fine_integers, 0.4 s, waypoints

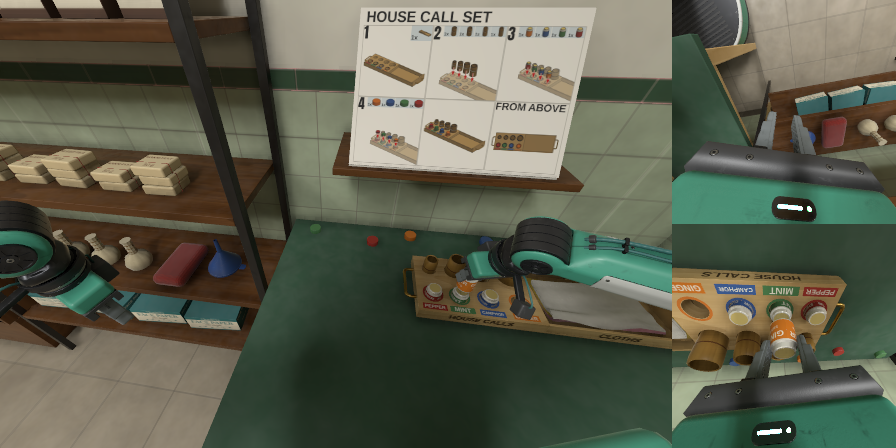R 468 -374 939, 43 -1 -90, 4 100 1, 37. L 438 339 1000, 13 -1 -99, 59 81 7, 24. Base. Head -8 40. Camera 138 -12 1415, 76 -11 -64, -14 -99 0
46844,-37359,93937,551,26969,1,3730,43829,33884,99976,9347,28632,431,2377,0,0,0,-1389,6978

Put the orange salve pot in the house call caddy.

43049,-50572,92754,1418,26955,-264,3463,43830,33889,99974,9348,28635,437,2377,4,1,4,-1393,6974
